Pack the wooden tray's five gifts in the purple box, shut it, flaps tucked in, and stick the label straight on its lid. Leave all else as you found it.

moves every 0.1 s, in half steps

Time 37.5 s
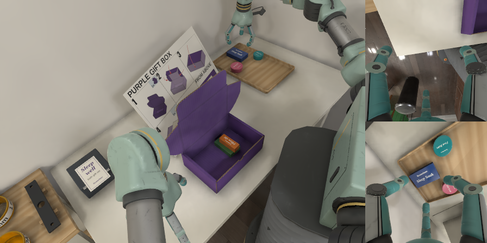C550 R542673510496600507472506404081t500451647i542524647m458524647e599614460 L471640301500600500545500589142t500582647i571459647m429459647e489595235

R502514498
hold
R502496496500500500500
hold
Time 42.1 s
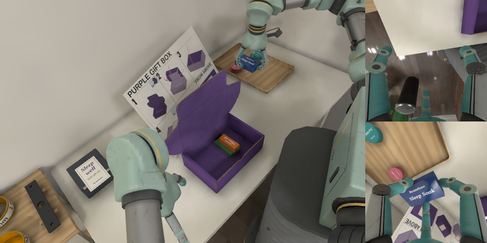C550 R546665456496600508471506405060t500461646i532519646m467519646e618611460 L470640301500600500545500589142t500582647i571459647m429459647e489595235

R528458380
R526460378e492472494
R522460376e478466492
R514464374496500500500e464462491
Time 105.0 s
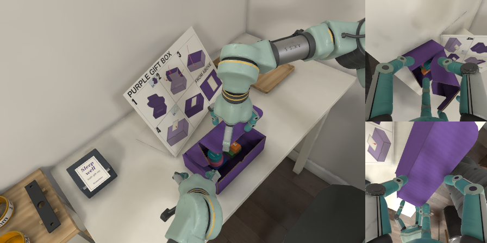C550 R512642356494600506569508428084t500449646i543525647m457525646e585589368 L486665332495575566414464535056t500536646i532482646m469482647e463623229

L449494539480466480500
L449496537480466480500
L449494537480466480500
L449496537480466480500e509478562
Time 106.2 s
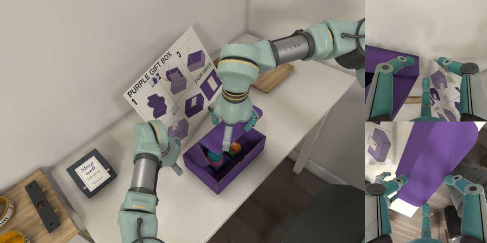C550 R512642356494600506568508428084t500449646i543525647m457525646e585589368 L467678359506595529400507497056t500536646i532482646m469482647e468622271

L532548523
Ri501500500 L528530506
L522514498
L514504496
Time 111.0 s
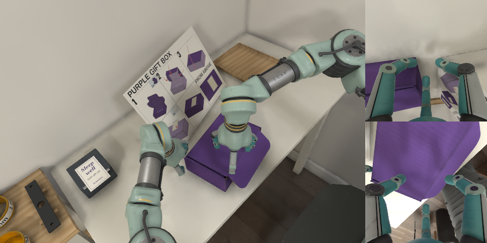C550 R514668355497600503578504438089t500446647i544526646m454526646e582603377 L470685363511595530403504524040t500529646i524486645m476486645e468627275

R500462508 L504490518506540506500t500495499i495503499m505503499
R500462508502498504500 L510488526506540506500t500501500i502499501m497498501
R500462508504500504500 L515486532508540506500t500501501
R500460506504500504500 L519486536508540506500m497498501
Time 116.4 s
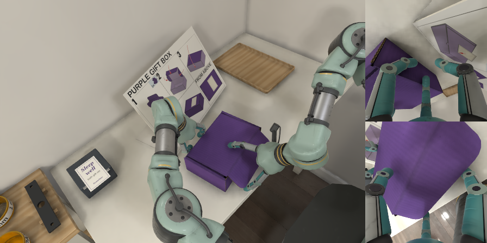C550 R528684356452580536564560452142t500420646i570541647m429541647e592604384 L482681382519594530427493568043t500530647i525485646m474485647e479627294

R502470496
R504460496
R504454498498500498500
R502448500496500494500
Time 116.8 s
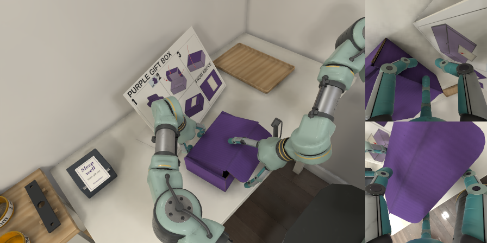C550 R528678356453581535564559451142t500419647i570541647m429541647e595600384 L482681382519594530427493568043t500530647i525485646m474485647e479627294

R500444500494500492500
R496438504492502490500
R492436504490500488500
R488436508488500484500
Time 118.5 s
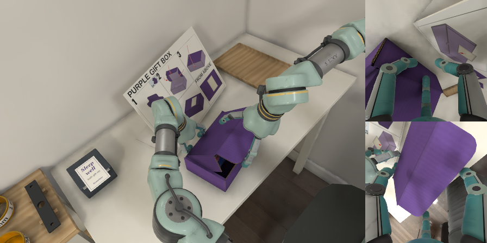C550 R524653358473594520575533443142t500421647i569540647m432539647e602591380 L482681382519594530427493568043t500530647i525485646m474485647e479627294

R512478490498500498500t500511500i490494500m510495500
R506474492498500496500t500508500i491494500m509495500
R500472494496500494500t500506500i490494500m510495500e494486484
R496472494496500494500t500505500i490494500m510495500
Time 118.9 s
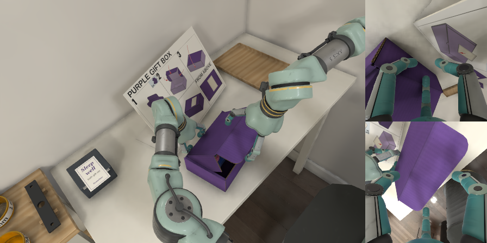C550 R526649357475595519576531443114t500434647i556532647m444532647e603588378 L482681382518594530427493568043t500530647i525485646m474485647e479627294

R496474496494500492500t500505500i490495500m509495500
R496474496494500492500t500507500i491495500m509495500
R494478496494500492500t500508500i496498500m503498500
R492482496496500494500t500508500i496498500m504498500
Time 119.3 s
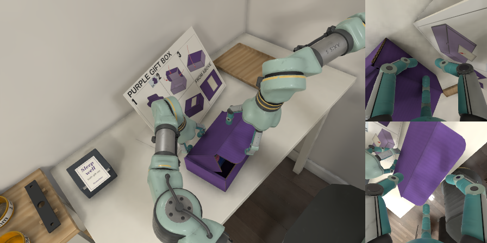C550 R525645357480597515577525442093t500442647i545526647m455527647e601586375 L482681382518594530427493568043t500530647i525485646m474485647e479627294

R490488496496500494500t500508500m502498500
R490492496496500494500t500501500i492495499m508495499
R490496496494500494500i499499500m501499500
R492500496494500494500t500501500i497498500m503498500
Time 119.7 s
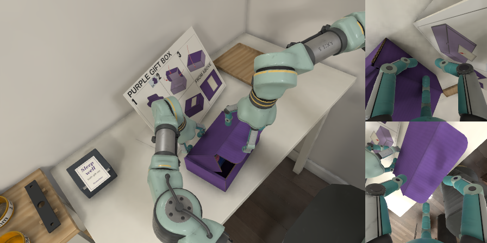C550 R523644356484598512578520441082t500446647i540523646m459524646e598586374 L482681382518594530427493568043t500530647i525485646m474485647e479627294

R490500498494500494500t500504500i503502500m497501500
R488502496494500492500i502501500m498501500
R488502496494500492500
R488504496496500494500
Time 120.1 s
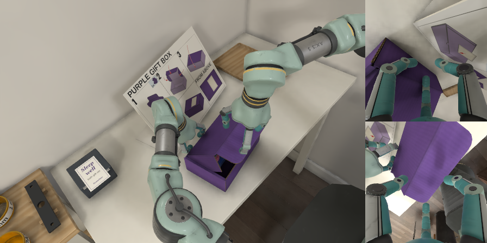C550 R520645355489599508579514440083t500450647i543525647m457524647e594587372 L482681382518594530427493568043t500530647i525485646m474485647e479627294

R490504498496502494500
R492504496496502494500
R492508498496500494500
R492512498
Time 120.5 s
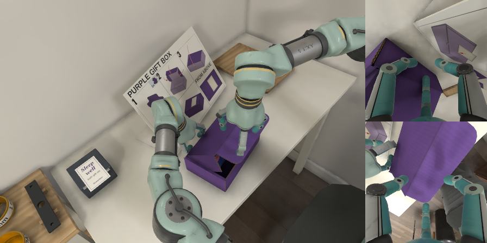C550 R519646355493600506579510440084t500450647i543525647m457525647e591588371 L482681382519594530427493568043t500530647i525485646m474485647e479627294

R494516500
R496516500
hold
hold
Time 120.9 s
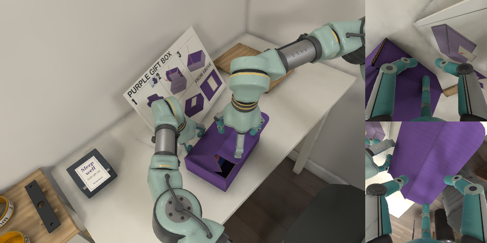C550 R517649355494600506579509440084t500450647i543525647m457525647e589590372 L482681382519594530427493568043t500530647i525485646m474485647e479627294

R502500498
hold
hold
R500510500
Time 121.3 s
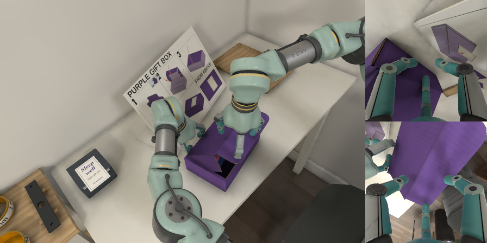C550 R517649355493600506579509440084t500450647i543525647m457525647e589590372 L482681382519594530427493568043t500530647i525485646m474485647e479627294

R500522500498500502500
R502534500500500504500
R502538500504500508500
R502540500512500514500
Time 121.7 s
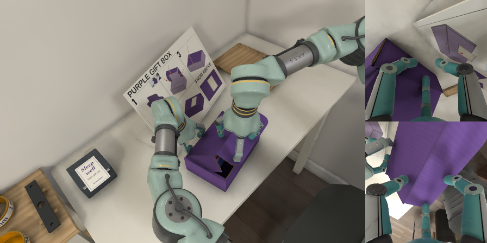C550 R517655355491599506579511440084t500450647i543525647m457525647e589593374 L482681382519594530427493568043t500530647i525485646m474485647e479627294

R500540500518500520500
R496538504518500522500
R490536506512500516500
R482534514502500506500
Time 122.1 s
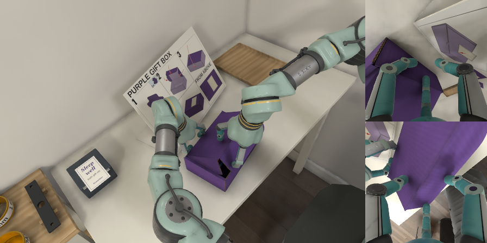C550 R516662356480597515577525442085t500450647i543526647m457526647e591595377 L482681382518594530427493568043t500530647i525485646m474485647e479627294

R478532518496500496500m500498500
R482534514
R492536506500500500500
R504536498504500506500m500497500
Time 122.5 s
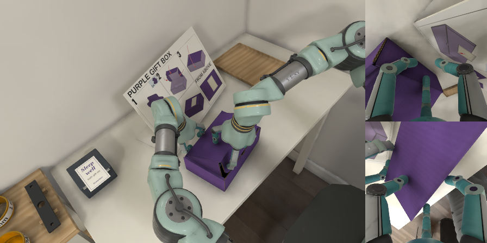C550 R513668358482597513578523441085t500450647i543527647m456527647e587599379 L482681382519594530427493568043t500530647i526486646m474485647e479627294

R512534492i500497500 Li501499501
R516526488496500494500m501496500
R516518488486502482500
R514512490478502470500i499498500 Li500498500
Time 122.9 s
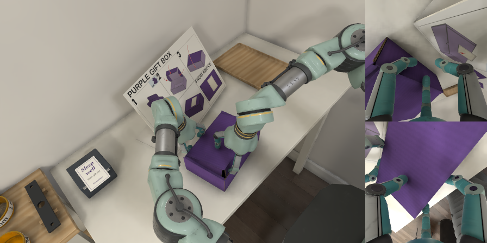C550 R515673357483598512578520441085t500448647i544524647m457524647e587602380 L482681382519594530427493568043t500530647i527485647m474486647e479627294

R512512490475500468500t500506499i494497499m506497499 Lm500499500
R510512490478498474500t500502500i500501500m500502500
R508512492486500484500t500502500
R506510494 L504496498
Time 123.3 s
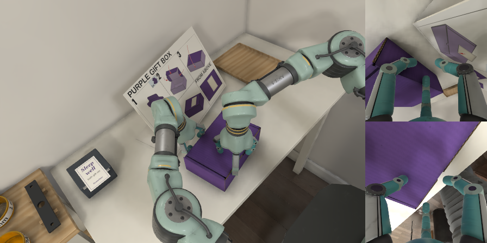C550 R516676356499600500580500439082t500449647i542524646m458524646e583605379 L482681382519594530427493568044t500530647i526485647m474485647e479627294

Li499500500
Lm499499500
R504502498t500503500
hold
R504498498t500501500i502501500m498501500 L502494498t500495500i496502500m503501501
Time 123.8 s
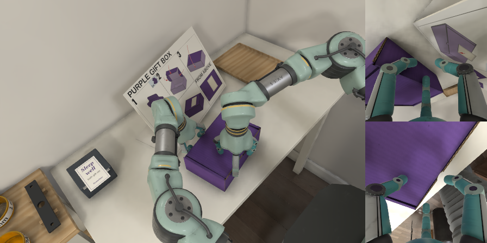C550 R517676355500600499579500439085t500449647i543525647m457525647e582605379 L482681382519594530427493568043t500530647i526485647m474485646e479627294

R504480498 L496476498t500494500i495503500m508505501
R504458502500498498500 L490454494t500494500m504502500
R508430518500492500500t500499500 L478436480500494494500t500494500i495503500m506503500
R515414536502482500500 L471432464498486486500t500498499i498501499m503502499
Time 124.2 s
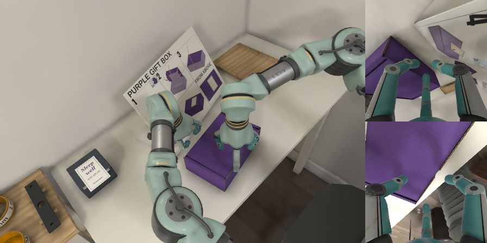C550 R517668357501600499581499442087t500449647i545526647m456526647e583602378 L479674380520593530425495566029t500522647i520488647m480488647e480624293

R523414560502472498500 L465446447496478478500t500493497i491505496m510506496
R529424576504464498500 L463462437496474472500t500499500i498502500m502501500
R531444588504460498500 L463474429495470468500t500494498i494504497m506504497
R533460591506458498500 L463476427495470468500t500491496i489506494m511506494
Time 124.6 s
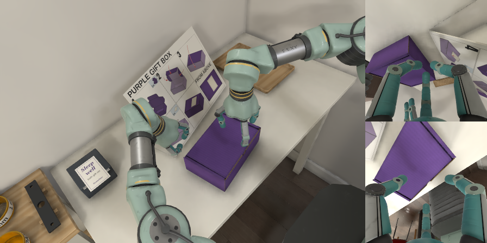C550 R522656371502600501592499461087t500448647i545526647m456526647e591596378 L473667369531590532416510553017t500517645i515492645m486492645e474622284

R535484591506458498500 L465474427495470468500t500501501i501499501m498499501
R535502587506460498500 L463474427495470468500
R531512575504466500500 L465474427495470468500t500507503
R523514556504474500500 L465476429495470468500t500503501i504498502
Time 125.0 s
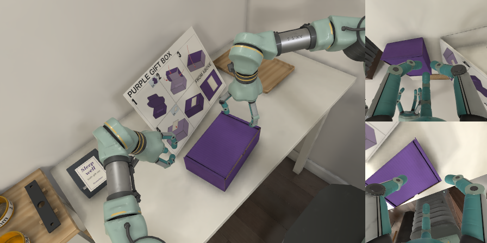C550 R527656387501600505599499483087t500448647i545526647m456526647e597596381 L466662356542583537411529535021t500519646i516491646m484491646e467624271

R513508532 L465478429495470468500
R506502512502494500500 L465478427495470466500
R502498502 L465480427497470466500
R502498498 L465482427497470468500
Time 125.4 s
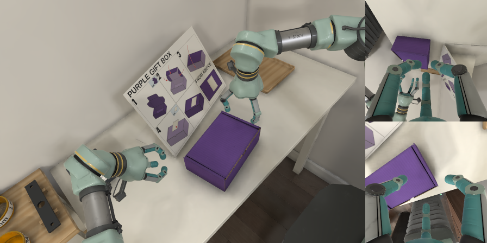C550 R528657390501600505599499488087t500448647i545526647m456526647e598597383 L460658344551574544414548517023t500520647i517490647m483490646e463626258

L465486427495470468500
L465488427495470468500
L467494429495470468500
L467496429495470468500
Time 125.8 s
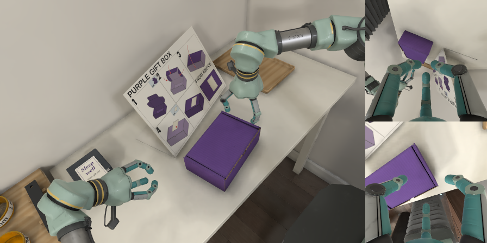C550 R528657390501600506599500488087t500448647i545526647m456526647e598597383 L453657331555565552424565500023t500520647i517490647m483490646e460630244

L467502429495470468500
L467502429495470468500
L467506429497470468500
L467506429497470468500
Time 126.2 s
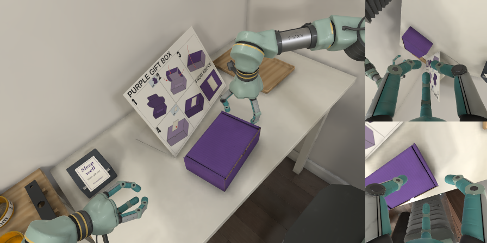C550 R528657389501600506599499488087t500448647i545526647m456526647e598597383 L447658318557555561440579485023t500520647i517490647m483490646e460635231

L467508429495470468500
L469508429495470468500e509516440
L469508429495470468500
L469506429494470470500
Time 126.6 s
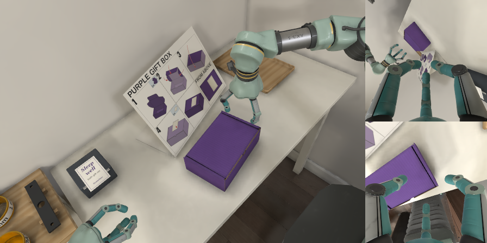C550 R528657389501600506599499488087t500448647i545526647m456526647e598597383 L441659307555546570459587474023t500520647i517490647m483490646e461639219

L473506442496474474500
L481504456496480480500
L490502476
L498498490
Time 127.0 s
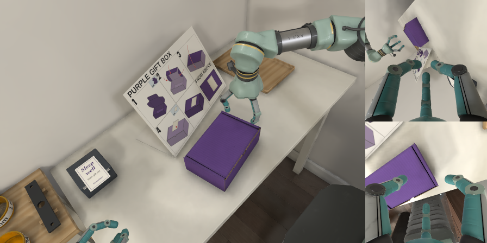C550 R528657389501600506599499488087t500448647i545526647m456526647e598597383 L436660298551541576475591468023t500520647i517490647m483490646e463641212

hold
L504496500500500500500
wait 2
B505506496
B514516488
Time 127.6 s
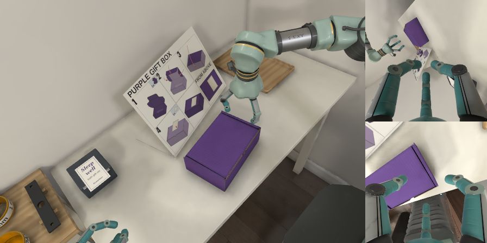C550 R528657390501600506599500487087t500448647i545526647m456526647e598597383 L436660298551541576475591468023t500520647i517490647m483490646e462641212

B524527480
B532536474
R492500500500500498500 B538542470
B541545467
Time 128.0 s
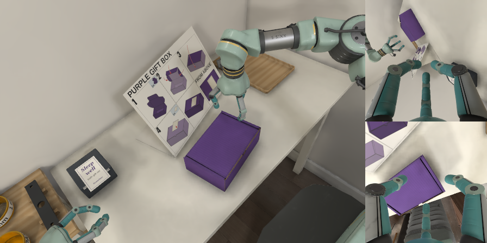C550 R517657395502600505598499480087t500448647i545526647m456526647e586597383 L419661310557541572473591469023t500520647i517490647m483490646e439641223

B540544467
B536540470
B530534475
B522525482
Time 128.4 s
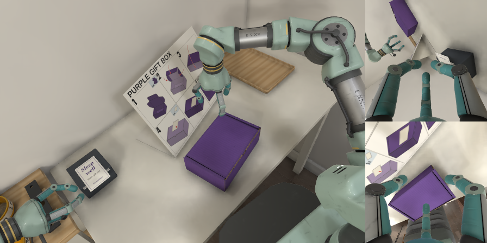C550 R505657401503600505596499472087t500448647i545526647m456526647e574597383 L400661326563541566471591472023t500520647i517490647m483490646e413641236

B513514490
hold
hold
hold
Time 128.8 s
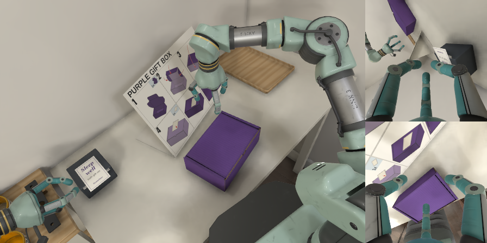C550 R504657403502600505595499470087t500448647i545526647m456526647e572597384 L397660329564541565470591473023t500520647i517490647m483490646e408641239

hold
hold
hold
hold
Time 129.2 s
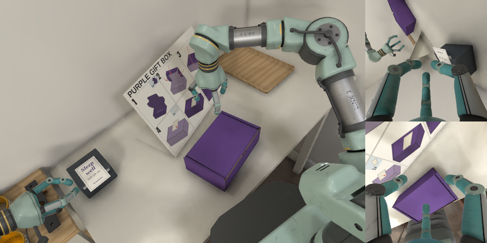C550 R503657403503600505595499470087t500448647i545526647m456526647e571597383 L396661329564541565470591472023t500520647i517490647m483490646e408641239

hold
R510496502500504500500t500504500i496498500m504498500 L510504498502492502500
R514498506500506500500t500512500i489494500m510494500 L512514496506484506500
R524498510500512500500t500512500m510494500 L516522494508476508500
